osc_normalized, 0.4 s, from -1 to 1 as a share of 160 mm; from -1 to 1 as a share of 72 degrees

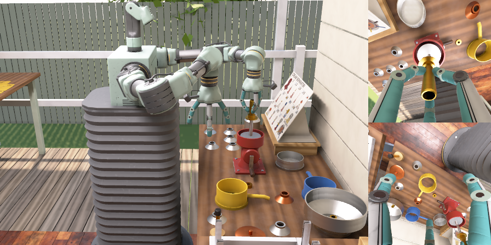R 338 -332 351, 0 0 -100, 0 100 0, 142, tips 0 -82 147, 71 41 147, -71 41 147. L 538 -5 294, 0 0 -100, 20 -98 0, 17, tips 0 15 146, 16 -8 145, -14 -8 146. Base. Camera 301 -1629 861, -4 93 -36, 100 4 -1

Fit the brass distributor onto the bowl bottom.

[0.000, 0.000, 0.000, 0.000, 0.000, 0.000, -1.00, 0.000, 0.000, 0.000, 0.000, 0.000, 0.000, 0.000, 0.000, 0.000, 0.001, 0.002, -0.332, 0.000, 0.000, 0.000, 0.98, 0.000, 0.000, 0.000, 0.000, 0.000, 0.000, 0.000, 0.000, 0.000, 0.000, 0.000, 0.000]
